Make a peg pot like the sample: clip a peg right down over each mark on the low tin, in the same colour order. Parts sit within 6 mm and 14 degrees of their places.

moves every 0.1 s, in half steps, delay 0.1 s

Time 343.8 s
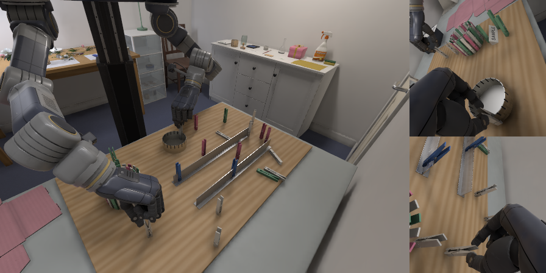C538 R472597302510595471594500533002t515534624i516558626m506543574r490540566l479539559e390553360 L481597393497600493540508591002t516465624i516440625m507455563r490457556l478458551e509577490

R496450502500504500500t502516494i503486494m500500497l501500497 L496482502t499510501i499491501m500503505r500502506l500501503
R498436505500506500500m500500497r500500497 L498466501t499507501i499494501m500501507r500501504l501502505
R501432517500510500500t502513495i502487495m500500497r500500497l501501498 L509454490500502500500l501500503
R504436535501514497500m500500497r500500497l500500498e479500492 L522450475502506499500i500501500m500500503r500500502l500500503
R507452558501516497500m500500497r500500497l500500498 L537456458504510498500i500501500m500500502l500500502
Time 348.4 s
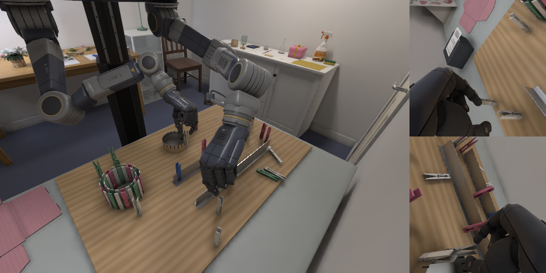C538 R486594382500595467597492477012t515528624i515567625m507544568r490540561l478540555e393574375 L513586317522595478570500571015t515474624i515432626m506457574r490460566l478461559e512544420

R455460480506486499500r500500502l501499504
R434472472511478500500m500500502r500500502l500500502
R418484465514472503500m499501502r500500502l500500502
R409492460516470502500r500500502l500500501e406518488
R407496459517468504500r500500502
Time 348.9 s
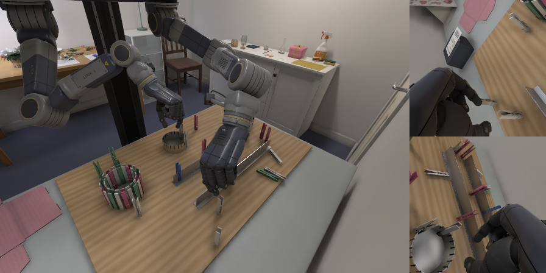C538 R473587376504597475599494492013t515527624i515567625m507542572r490540564l478539559e380577372 L513586317522595478570500571015t515474624i515432626m506457574r490460566l478461559e512544420

R407498459516466506500m500501501
R407496459516468506500m500501501
R407498459516468506500m500501501
R410498462514468507500
R417498463513470510500
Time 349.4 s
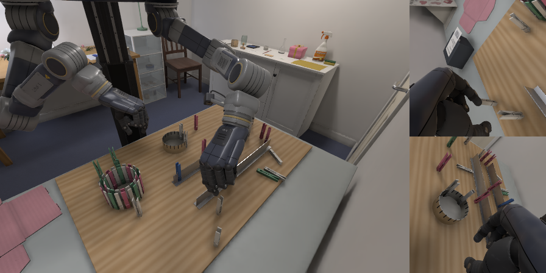C538 R448586365506599491598497522014t515527624i515568625m506543573r490540566l478539560e358580372 L512586317522595478570500571015t515474624i515432626m506457574r490460566l478461559e512544420

R430500469510476509500
R449500478508482508500
R471498488504488505500
R488498497
R496500502501500502500
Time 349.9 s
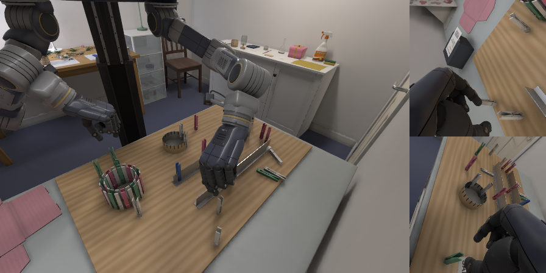C538 R431586358501600500591499541014t515527624i515568625m506543574r490540566l478539560e351578371 L512586317522595478570500571015t515474624i515432626m506457574r490460566l478461559e512544420

hold
hold
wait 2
R503500501
hold
R501500502
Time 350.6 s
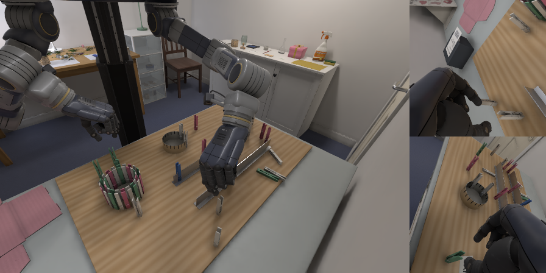C538 R431586358500600500591500541014t515527624i515568625m506543574r490540566l478539560e351577371 L512586317522595478570500571015t515474624i515432626m506457574r490460566l478461559e512544420

hold
hold
L499518503500498500500
L502538504
L502544504500498500500
L499540503t500496500i500505500
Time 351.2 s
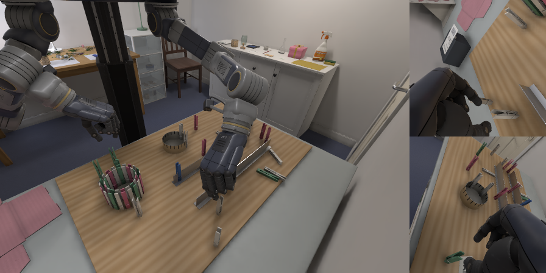C538 R431586358500600500591500541014t515527624i515568625m506543574r490540566l478539560e351577371 L513591317522595479570500572015t515474624i515432626m506457574r490460566l478461559e511546420

L496532502t500495500i500506500
L497520503t500495500i500506500
L497508503t500496500i501506500
L499500503t500496500i501506500
Lt500496500i501506500
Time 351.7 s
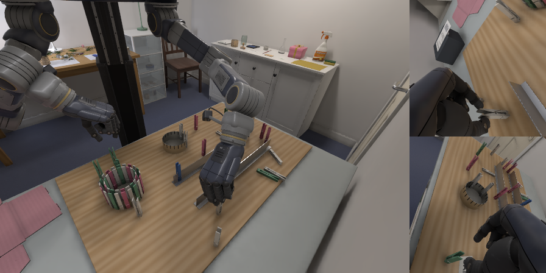C538 R431586358500600500591500541014t515527624i515568625m506543574r490540566l478539560e351577371 L513598317522595479569500572005t515468624i516441626m506457574r490460566l478461559e510550421

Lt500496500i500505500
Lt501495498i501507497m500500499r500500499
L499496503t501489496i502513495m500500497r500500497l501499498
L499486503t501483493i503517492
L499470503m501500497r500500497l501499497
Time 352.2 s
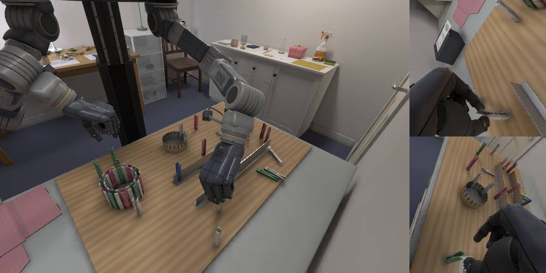C538 R431586358500600500591500541014t515527624i515568625m506543574r490540566l478539560e351577371 L513598317522595479569500572001t515467624i516444626m506456572r490460564l479461558e510550421

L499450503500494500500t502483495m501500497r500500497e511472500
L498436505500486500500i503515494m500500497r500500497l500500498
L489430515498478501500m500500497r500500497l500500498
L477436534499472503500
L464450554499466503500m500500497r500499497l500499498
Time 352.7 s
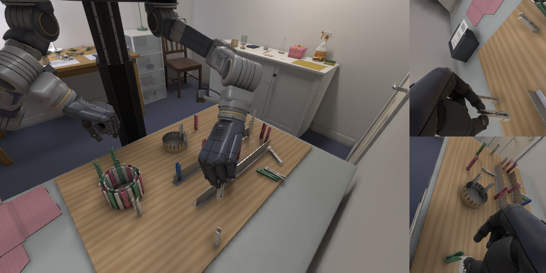C538 R431586358500600500591500541014t515527624i515568625m506543574r490540566l478539560e351577371 L511582319525595481560501580000t515462623i518448624m506456568r490460560l479460555e515544423

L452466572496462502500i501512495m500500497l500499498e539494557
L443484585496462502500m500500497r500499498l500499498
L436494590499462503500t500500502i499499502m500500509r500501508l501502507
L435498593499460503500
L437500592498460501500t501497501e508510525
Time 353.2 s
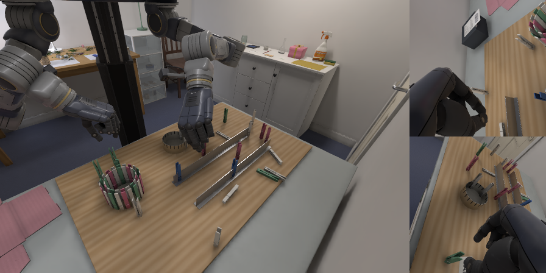C538 R431586358500600500591500541014t515527624i515568625m506543574r490540566l478539560e351577371 L496576343529595489524504597000t514461625i517448626m507457572r490460564l479461558e525545441

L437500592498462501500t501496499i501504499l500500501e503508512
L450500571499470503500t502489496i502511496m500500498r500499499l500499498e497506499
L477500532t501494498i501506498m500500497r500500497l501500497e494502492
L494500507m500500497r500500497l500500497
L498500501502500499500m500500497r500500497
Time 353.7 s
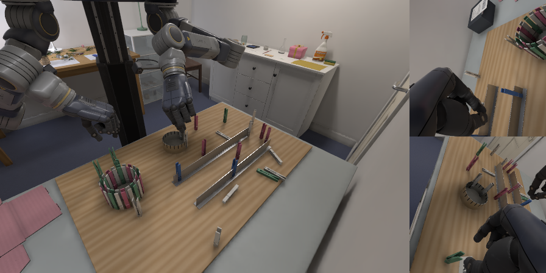C538 R431586358500600500591500541014t515527624i515568625m506543574r490540566l478539560e351577371 L487576357530595493504506600000t515460624i517449625m507456571r490460563l479461557e525546442

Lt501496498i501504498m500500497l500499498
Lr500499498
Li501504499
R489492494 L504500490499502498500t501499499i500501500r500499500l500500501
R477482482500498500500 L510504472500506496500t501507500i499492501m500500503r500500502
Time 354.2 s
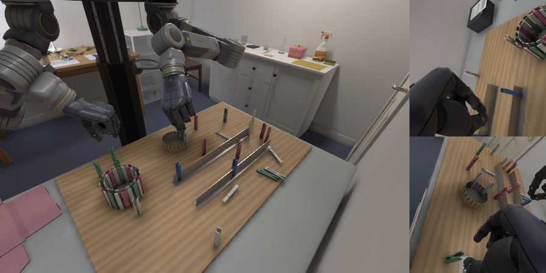C538 R430586357500600500591500541014t515527624i515568625m506543574r490540566l478539560e351577371 L487577356531595493504506600000t515460624i517449626m507456568r490459561l479460555e525546442

R463472468 L518508449501510493500t500513500i498484500m500500505r500502503l500501504
R451464460500496500500 L526512428501512491500t500512500i497479501m500500505r500502503l500501504
R446460455500496500500e468458475 L531512415500516489500i499489498r500500502e485484461
R446458455500496500500e453444470 L535514407501518487500e480480454
R451464462e455444476 L537514404498518486500r500499501e474486450
